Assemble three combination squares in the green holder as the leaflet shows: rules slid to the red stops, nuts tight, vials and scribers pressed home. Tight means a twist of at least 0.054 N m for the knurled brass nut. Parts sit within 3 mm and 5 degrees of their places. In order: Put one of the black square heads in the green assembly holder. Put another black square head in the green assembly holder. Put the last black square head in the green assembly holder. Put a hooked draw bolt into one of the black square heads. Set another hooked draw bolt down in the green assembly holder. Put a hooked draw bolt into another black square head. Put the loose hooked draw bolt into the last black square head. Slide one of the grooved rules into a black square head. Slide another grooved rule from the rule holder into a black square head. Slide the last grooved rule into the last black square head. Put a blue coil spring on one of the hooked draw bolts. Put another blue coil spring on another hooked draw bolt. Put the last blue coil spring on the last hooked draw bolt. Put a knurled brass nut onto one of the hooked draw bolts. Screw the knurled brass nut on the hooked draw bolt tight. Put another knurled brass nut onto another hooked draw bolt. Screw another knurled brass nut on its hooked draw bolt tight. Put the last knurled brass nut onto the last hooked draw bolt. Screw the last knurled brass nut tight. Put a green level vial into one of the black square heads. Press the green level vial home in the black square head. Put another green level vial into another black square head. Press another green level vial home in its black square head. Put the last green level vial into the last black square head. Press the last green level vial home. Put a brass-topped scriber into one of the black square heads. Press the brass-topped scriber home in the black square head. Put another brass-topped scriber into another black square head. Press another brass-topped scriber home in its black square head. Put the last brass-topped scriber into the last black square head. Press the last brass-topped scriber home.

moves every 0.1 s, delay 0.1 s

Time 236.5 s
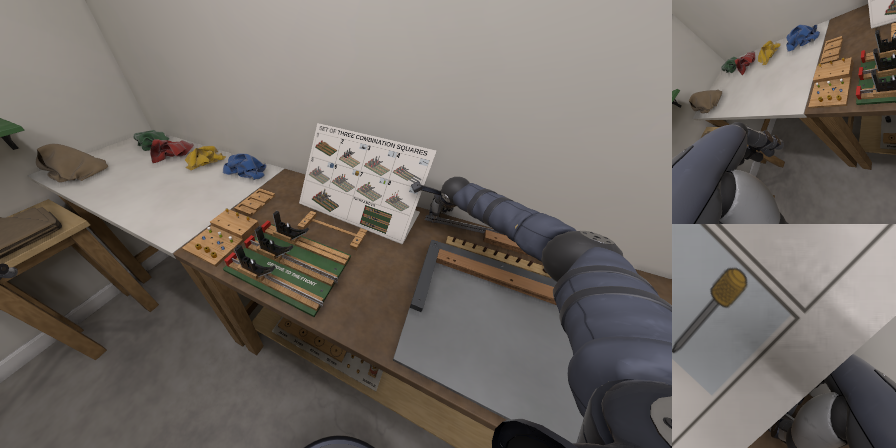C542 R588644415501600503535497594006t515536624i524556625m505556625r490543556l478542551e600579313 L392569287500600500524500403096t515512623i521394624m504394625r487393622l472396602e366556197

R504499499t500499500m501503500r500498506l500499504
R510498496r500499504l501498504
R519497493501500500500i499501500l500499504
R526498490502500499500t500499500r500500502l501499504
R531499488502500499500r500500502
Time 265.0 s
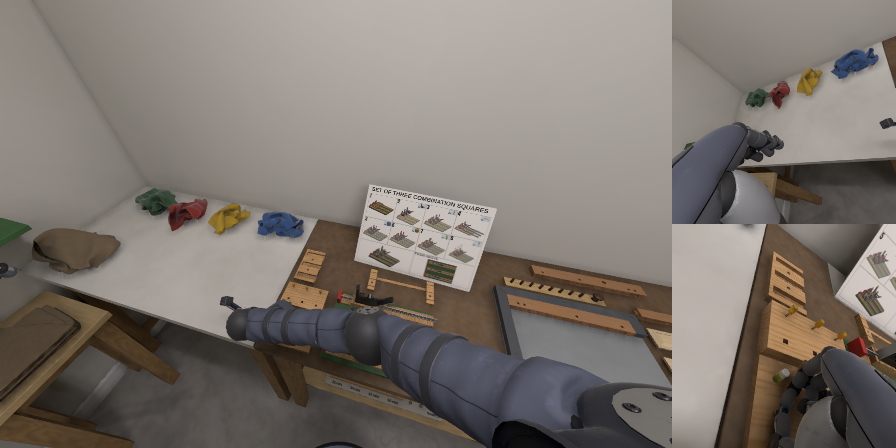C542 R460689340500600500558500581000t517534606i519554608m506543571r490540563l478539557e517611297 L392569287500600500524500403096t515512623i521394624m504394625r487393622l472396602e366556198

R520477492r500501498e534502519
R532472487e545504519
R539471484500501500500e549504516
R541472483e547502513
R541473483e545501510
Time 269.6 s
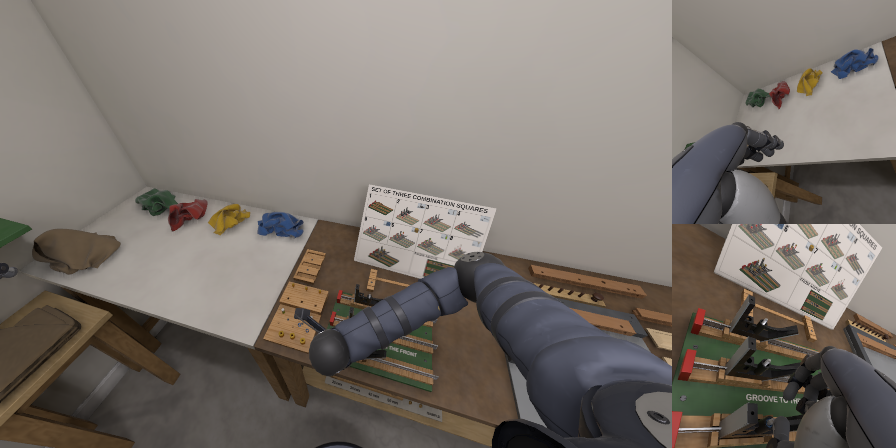C542 R513662317503600505571494571008t517530606i518564608m507543574r491540566l479539559e568598319 L392569287500600500524500403096t515512623i521394624m504394625r487393622l472396602e366556198

R464496514499519501500e460494506
R463507515499519501500
R465514515499518501500
R467519514499518502500
R469523513500518502500
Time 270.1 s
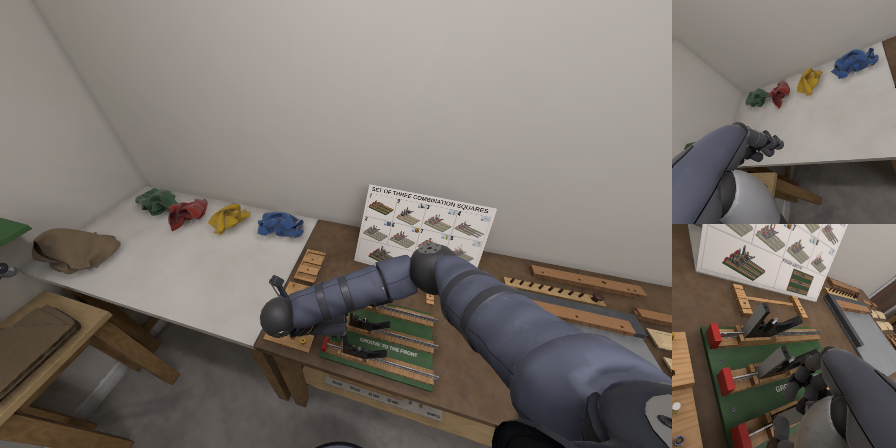C542 R495664325503600501591497542008t517530606i518564608m507543574r491540566l479539559e548595321 L392569287500600500524500403096t515512623i521394624m504394625r487393622l472396602e366556198

R471526512500518502500
R474529512500518502500
R481532509500516502500
R489532505501512501500e474509483
R496520503501507501500
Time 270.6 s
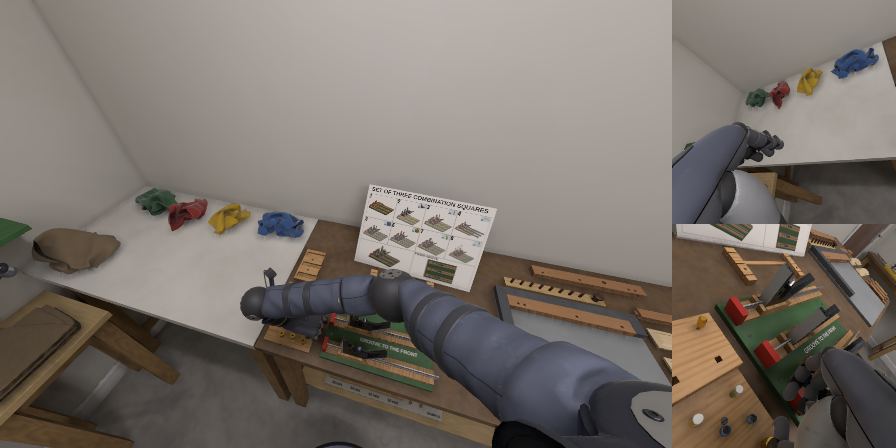C542 R481679330501600499599499511008t517530606i518564608m507543574r491540566l479539559e529603312 L392569287500600500524500403096t515512623i521394624m504394625r487393622l472396602e366556198

R499507501
hold
hold
R499506504
R498513507e491507489
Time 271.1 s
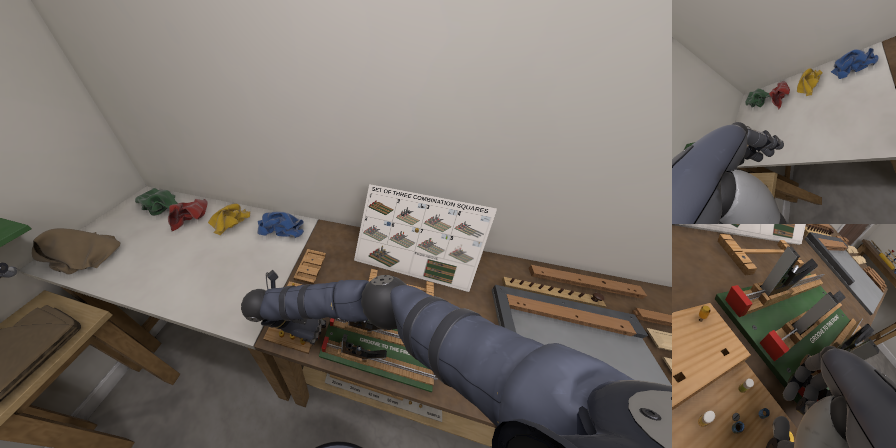C542 R480683331500600500600500507008t517530606i518564608m507543574r491540566l479539559e524604309 L392569287500600500523500403096t515512623i521394624m504394625r487393622l472396602e366556198

R499515505
R500513501
R500507500
hold
hold
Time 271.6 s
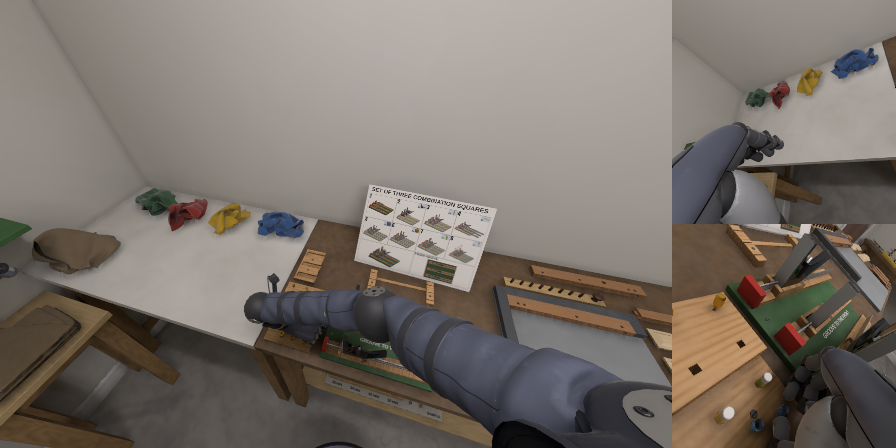C542 R480689332500600500600500507008t517530606i518564608m507543574r491540566l479539559e521606305 L392569287500600500524500403096t515512623i521394624m504394625r487393622l472396602e366556198

hold
R500500500t500504500i500496500
Ri500495500
Rt500504500i500495500
Rt500503500i501495500
Ri501495500
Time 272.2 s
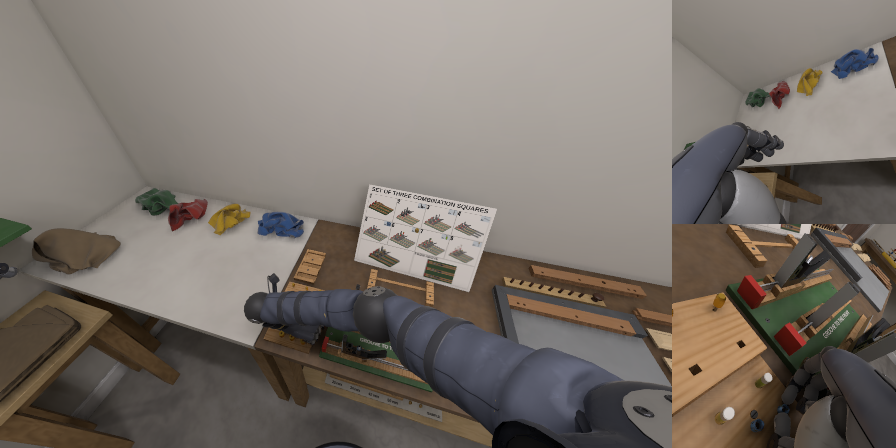C542 R480689332500600500600500507002t517534606i518559608m507543574r491540566l479539559e521606305 L392569287500600500524500403096t515512623i521394624m504394625r487393622l472396602e366556198

Rt500502500i501495500
Rt500498499i500499499
Rt501500498i500498498m500500498r499500498l500500499
R501499500500499500500i500499498m500500497r499500497l500500497
R501490500500497500500t500503499i500498499m500500497
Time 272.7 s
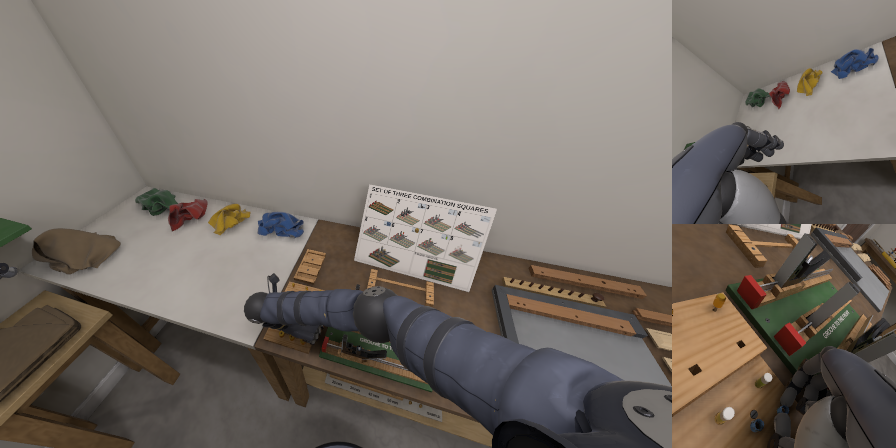C542 R480689332500600500600500507001t518534606i519556607m507543573r490540565l479539559e521606305 L392569287500600500524500403096t515512623i521394624m504394625r487393622l472396602e366556198

R503478501500494500500m500500497r500500497
R511469501500488500500m500500497r500501498l501501498
R520464501500483500500r500501498
R528465501500481499500
R533468501500481499500e545481523
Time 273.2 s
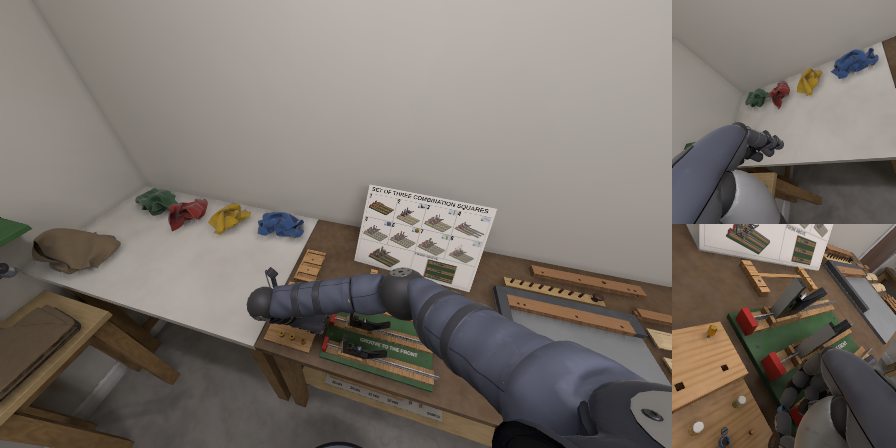C542 R486675333500600501596500528000t517535606i519556608m507544569r490541561l479540555e534603313 L392569287500600500523500403096t515512623i521394624m504394625r487393622l472396602e366556198

R537472501500481500500
R539476502500481500500
R541481501500481499500
R542485501499481499500e548478507
R543493502499482500500e549478503
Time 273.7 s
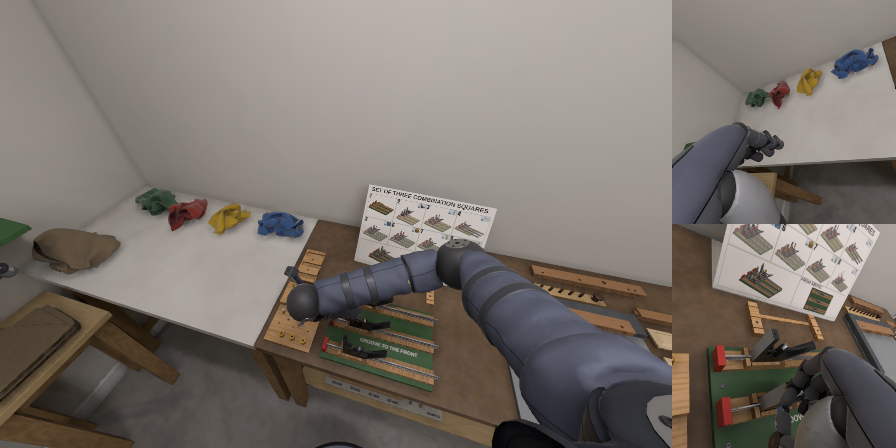C542 R507661333500600501580499560000t517535606i519556608m507543569r490541561l479540555e560593322 L392569287500600500523500403096t515512623i521394624m504394625r487393622l472396602e366556198

R542503502500482500500e547483497
R531518501500484500500e533494493
R518528500500487499500e517503493
R507521500500492499500e506505496
R501508500e502502499
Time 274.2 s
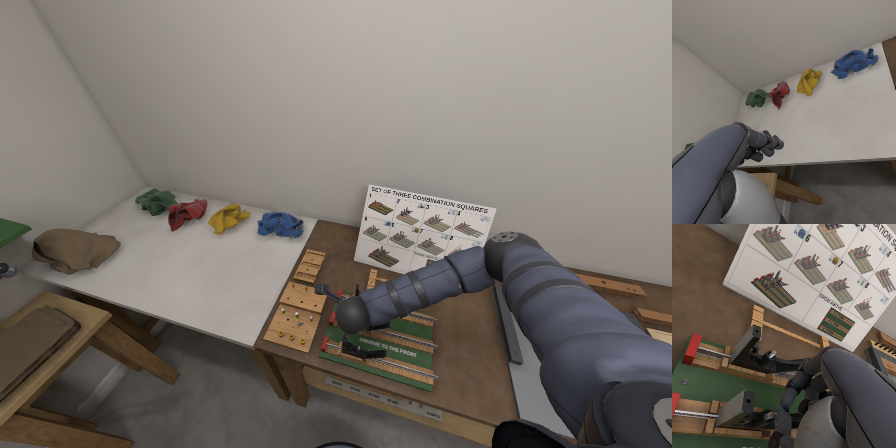C542 R523669334500600501559499581000t517535606i519556608m507543568r490541561l479540555e579587321 L392569287500600500523500403096t515512623i521394624m504394625r487393622l472396602e366556198

hold
R500499500
hold
hold
R500502500502500498500
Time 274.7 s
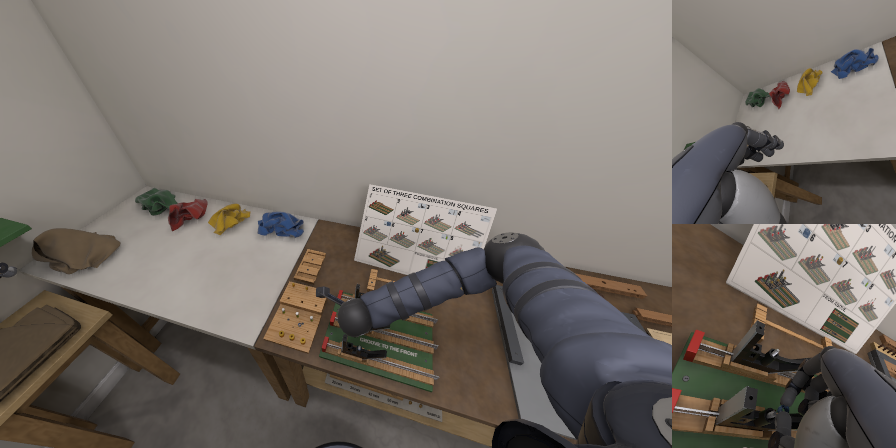C542 R523669334500600501559499581000t517535606i519556608m507543568r490541561l479540555e580587321 L392569287500600500524500403096t515512623i521394624m504394625r487393622l472396602e366556198

R499504500504500497500
R499506500503500498500
R499508500
R500509500
R500509500
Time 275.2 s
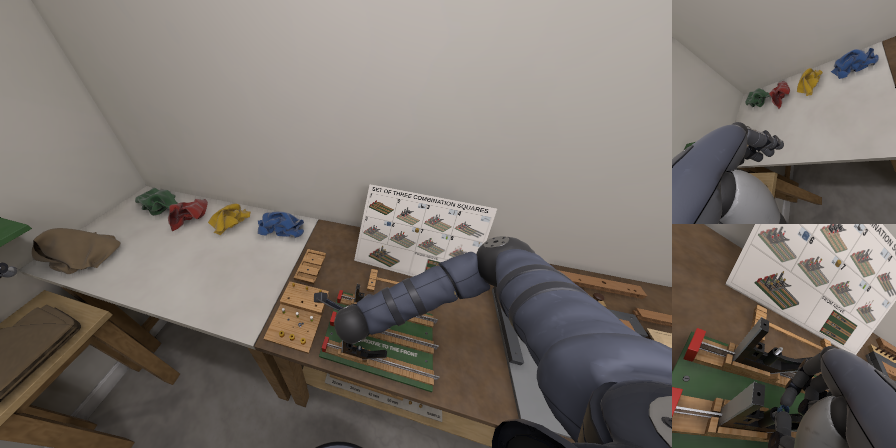C542 R523672334503600505558494581000t517535606i519556608m507543568r490541561l479540555e578590320 L392569287500600500523500403096t515512623i521394624m504394625r487393622l472396602e366556198

hold
hold
R500500500
hold
R501500500
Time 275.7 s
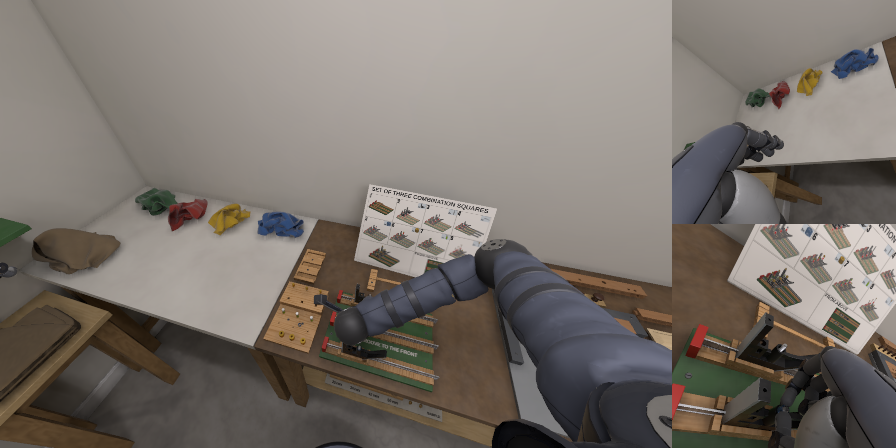C542 R523674334503600505558494581000t517535606i519556608m507543568r490541561l479540555e577591320 L392569287500600500523500403096t515512623i521394624m504394625r487393622l472396602e366556198

Rt500501500i500499500
Rt500499500i500501500
Rt500497500i500502500
Rt500496501i500504500
Rt500495501i499505500
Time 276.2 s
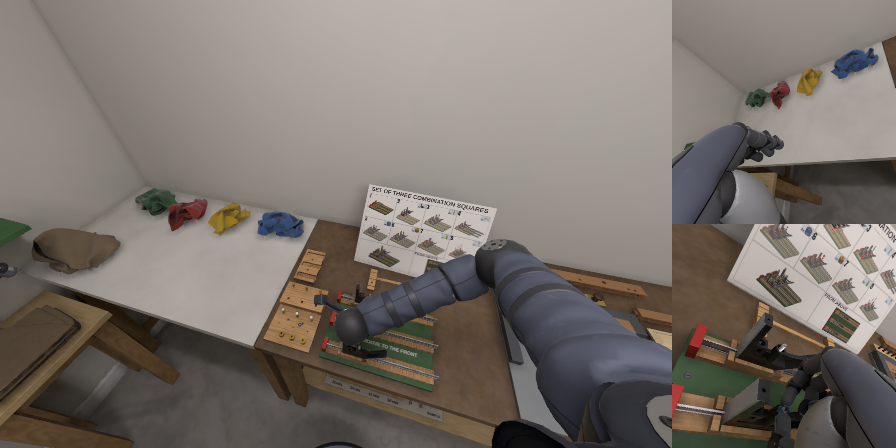C542 R523674334503600505558494581002t517533606i519557608m507543568r490541561l479540555e577591320 L392569287500600500524500403096t515512623i521394624m504394625r487393622l472396602e366556198

Rt500498500i499506500m500500503r500500502l500500502
Rm500500504l500499502
Rm500500504l500499503
Rm500500503r500500502
Rr500500502l500500502
Rr500500502
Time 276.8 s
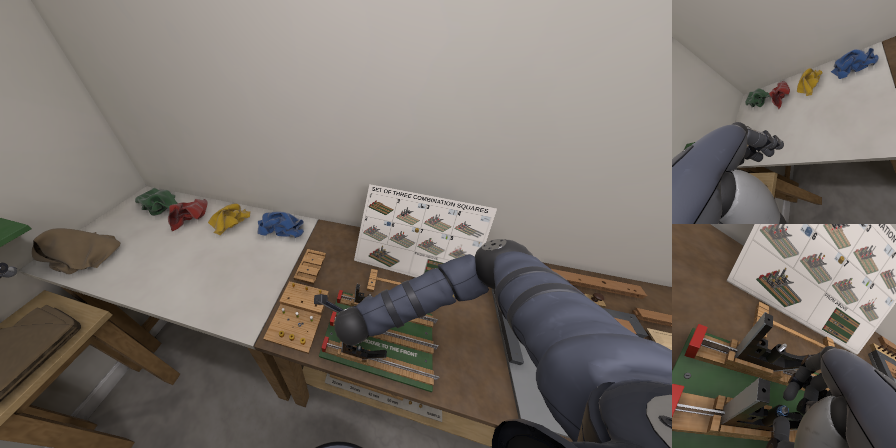C542 R523674334503600505558494581008t517530606i518564608m507543573r490541564l478539558e577591320 L392569287500600500524500403096t515512623i521394624m504394625r487393622l472396602e366556198

hold
Rt500504500i500496500r500499502
Rt500505500i500495500r500499501
hold
Ri500495500
Ri500495500
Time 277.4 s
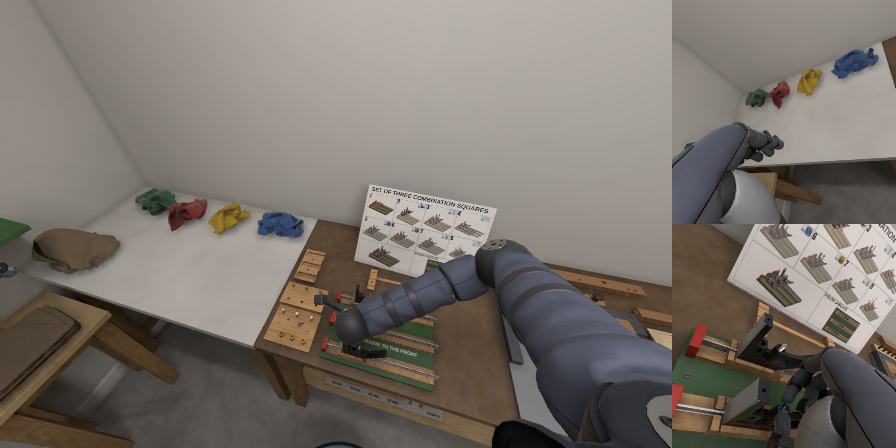C542 R523674334503600505558494581002t517534606i518559608m507543574r490540566l478539559e577591320 L392569287500600500524500403096t515512623i521394624m504394625r487393622l472396602e366556198

Rt501496500i501495500
Rt500498500i500499499
Rt500501499i500498498m499500499r500500499l501500499
Rt500503499m500500497r500500497l501500498
Ri500498499l501500497
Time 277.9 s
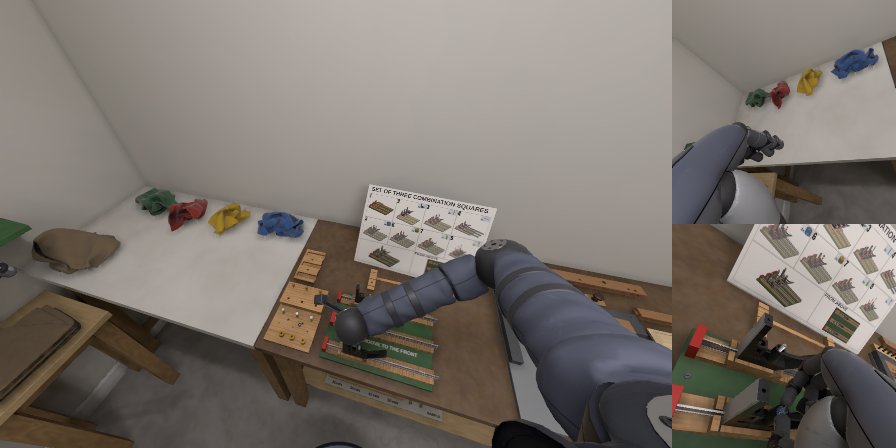C542 R523674334503600505558494581001t517533606i519556607m506543573r490540565l479539559e577591320 L392569287500600500524500403096t515512623i521394624m504394625r487393622l472396602e366556198

Rm500500497r500500497
Rm500500497r500501498l500501498
Rr500501498
Rt500501500
hold
hold
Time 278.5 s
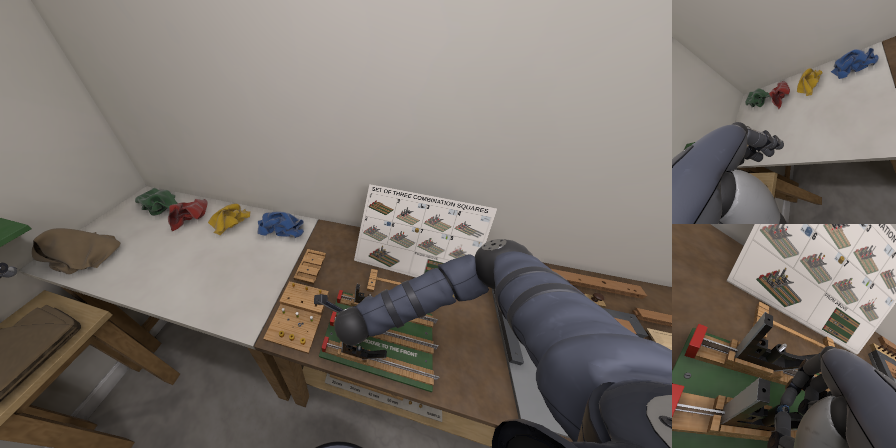C542 R523674334503600505558494581000t518534606i519556607m507543569r490541561l479540555e577591320 L392569287500600500524500403096t515512623i521394624m504394625r487393622l472396602e366556198

Ri500499500
Rt500499500i500501500
Rt500498500i500502500
Rt500496501i500504499
Rt500495501i499505500
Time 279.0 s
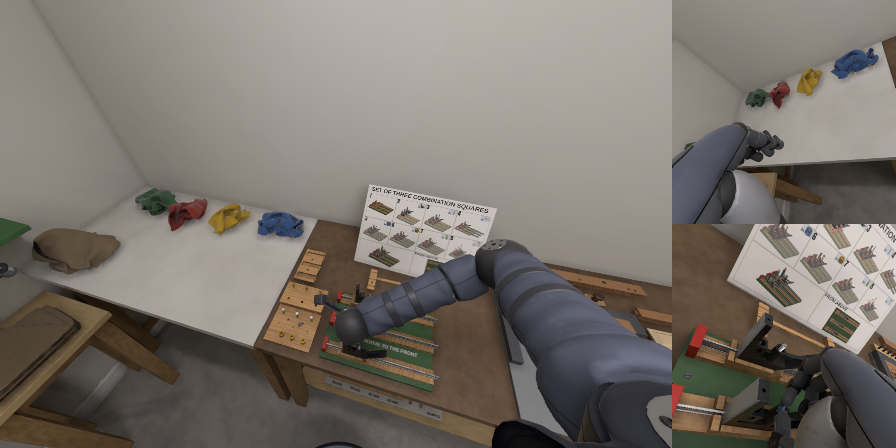C542 R523674334503600505558494581002t518533606i519557608m507543568r490541561l479540555e577591320 L392569287500600500523500403096t515512623i521394624m504394625r487393622l472396602e366556198

Rt500496500
Rt500496499
Rt500501499i500502500m500500503r500500502l500500502
Ri500502500m500500504l500499503
Rt500502501m500500504
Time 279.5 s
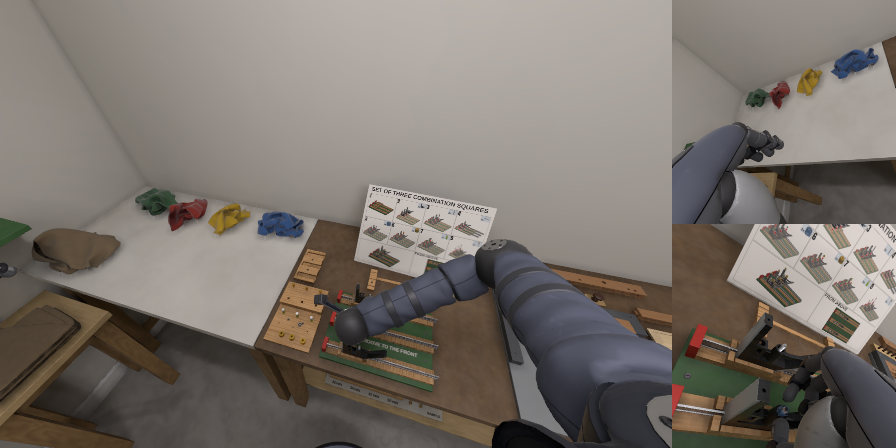C542 R523674334503600505558494581009t517528606i518562608m507543569r490541562l479540556e577591320 L392569287500600500524500403096t515512623i521394624m504394625r487393622l472396602e366556198

Rm500500503r500500502l500499502
Rr500500502
R500500500500499500500r500500502l501500501
R500500500500492500500
R501500500499485501500e509489502
R501500500497481501500
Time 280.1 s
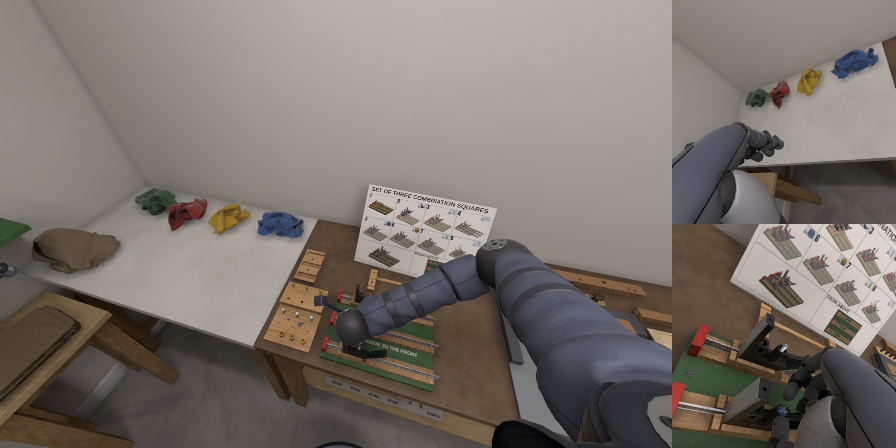C542 R523674334503600505554494584008t518530607i518563608m507543574r490541565l479539559e578590320 L392569287500600500524500403096t515512623i521394624m504394625r487393622l472396602e366556198

R500499501497480501500
R500500501498481501500
R501500501498483502500
R500500500498489501500
hold
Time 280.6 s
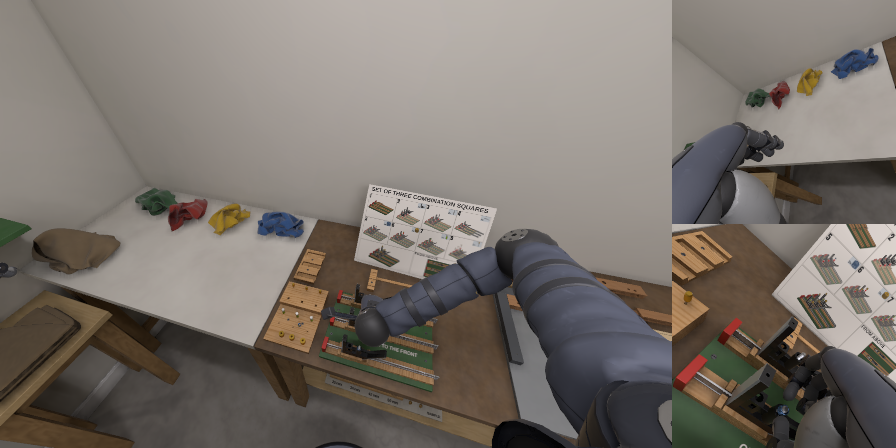C542 R523674335500600501522499597008t518530607i518563608m507543574r490541565l479539559e585584320 L392569287500600500523500403096t515512623i521394624m504394625r487393622l472396602e366556198

R500500499500499500500
hold
hold
Rt500504500i500496500
Rt500505500i500495500
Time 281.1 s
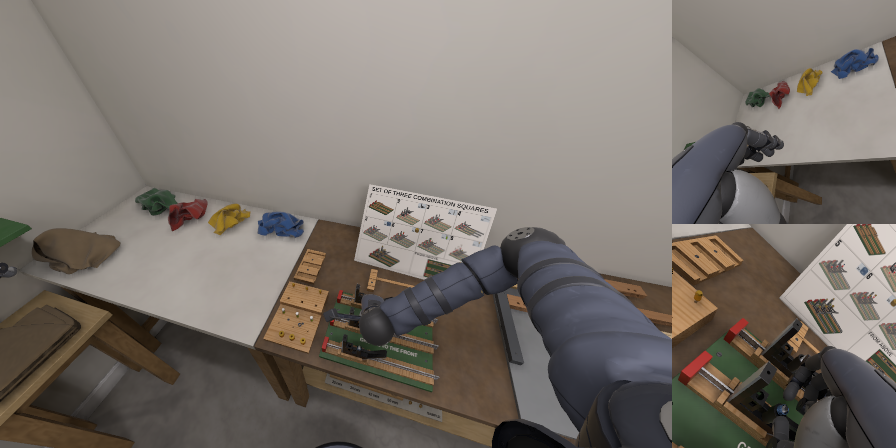C542 R523674334500600500518500598008t518530607i518563608m507543574r490541565l479539559e586583320 L392569287500600500524500403096t515512623i521394624m504394625r487393622l472396602e366556198

hold
Rt500498499i501495500
Rt500498499i500499500
Rt500501498i500498499m500500499r500500499l500500499
Rt500502499m500500497r500500497l500500498
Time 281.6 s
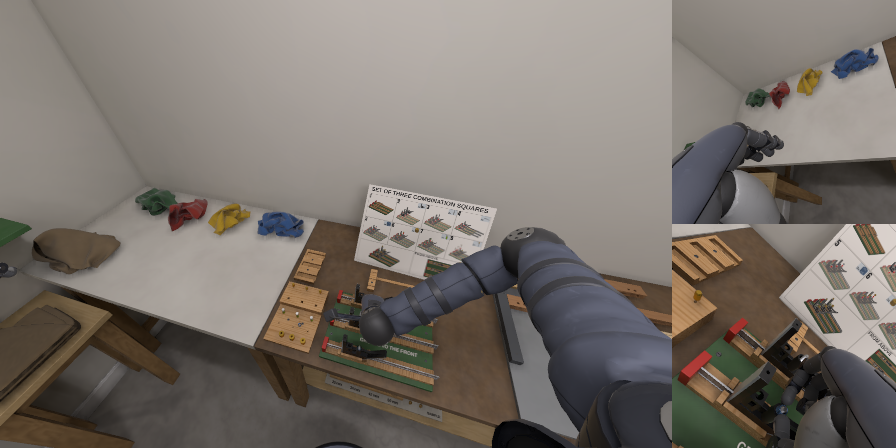C542 R523674334500600500519500598004t517532606i518558608m507543574r490541565l479539559e586583320 L392569287500600500524500403096t515512623i521394624m504394625r487393622l472396602e366556198

Ri500498499l500500497
Rt500501500m500500497r500500497
Rt500501500m500500498l500501498
Ri500498499m500501498r500501498
Rt500501500
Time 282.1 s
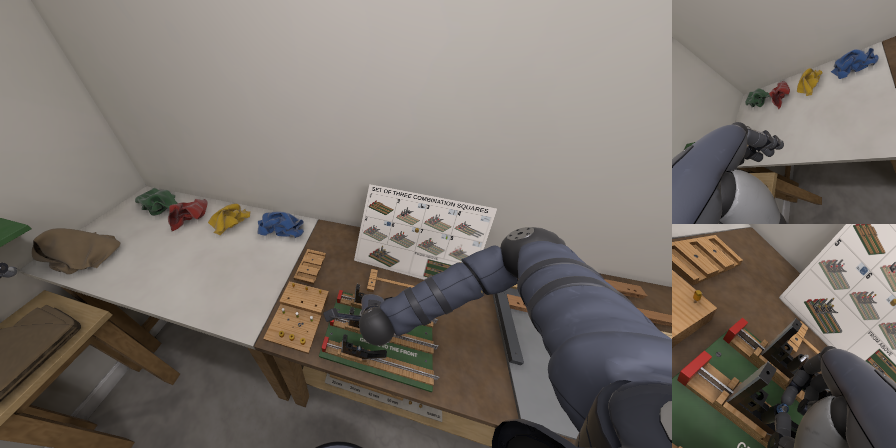C542 R523674334500600500519500598001t517534605i518558608m507543570r490541562l479540556e586583320 L392569287500600500524500403096t515512623i521394624m504394625r487393622l472396602e366556198

Ri500497499
Ri500498499
Ri500499500
Rt500499500i500501500
Rt500497501i500503500
R500500500t500496501i500504500
Rt500497500i499505500m500500501r500499501l500500501
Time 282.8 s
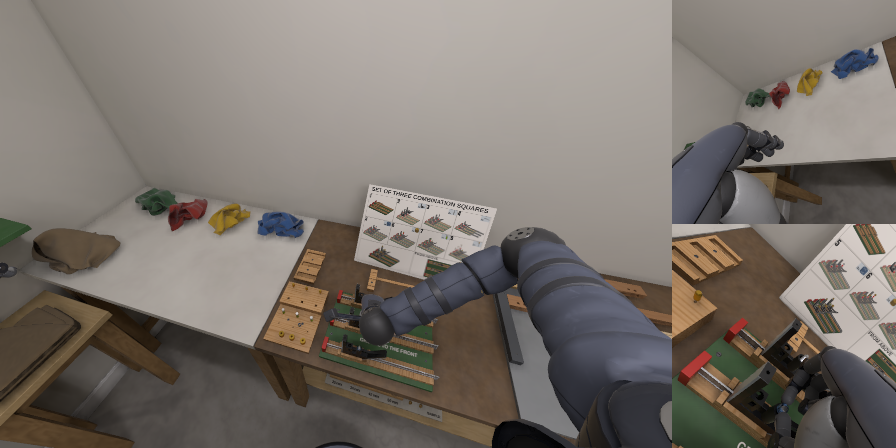C542 R523674334500600500519500598003t517533606i518558608m507544569r490541561l479540555e586583320 L392569287500600500523500403096t515512623i521394624m504394625r487393622l472396602e366556198

Rm500499503r500499503l500500502
Rm500499504r500499503
Rm500500504l500500502
Rr500500502
Rr500500502
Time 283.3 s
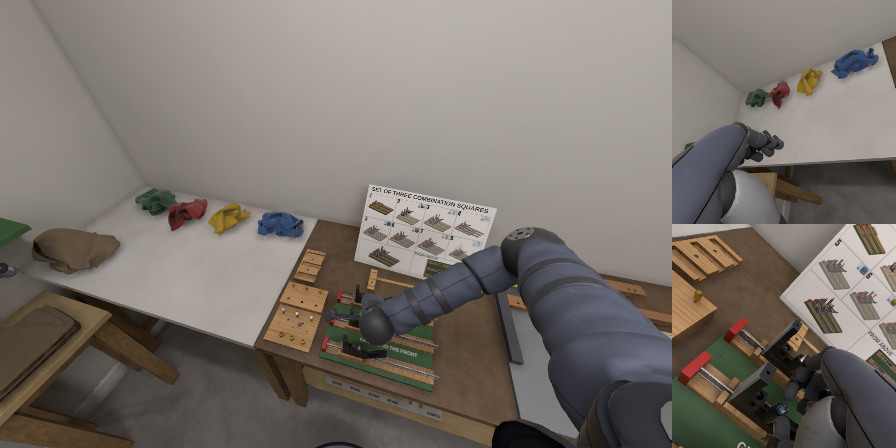C542 R523674335500600500519500598008t517530606i518563608m507543573r490540564l478540558e586583320 L392569287500600500524500403096t515512623i521394624m504394625r487393622l472396602e366556198

Rl500499501
Rl501499502
R500500500500502500500e497498502
R500500500500510500500m499500501e493503502
R500500500500518500500
R500500499500522500500
